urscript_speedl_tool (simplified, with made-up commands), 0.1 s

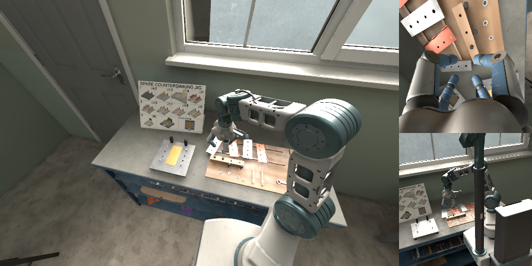R 111 584 456, 4 99 9, -99 5 -14, 53, tips 0 -36 157, 36 0 158, 0 36 158, -36 0 158. Base. Camera 728, 0 74 67, 100 0 0

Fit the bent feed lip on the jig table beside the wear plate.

speedl(in_tool([0.035, -0.236, 0.034, 0.06, -0.06, 0.37]), a=5)
rq_move(169)
set_thumb([0.000, 0.000, 0.000])
set_index([0.000, 0.000, 0.000])
set_middle([0.000, 0.000, 0.000])
set_ring([0.000, 0.000, 0.000])
set_base([0.000, 0.000, 0.00])
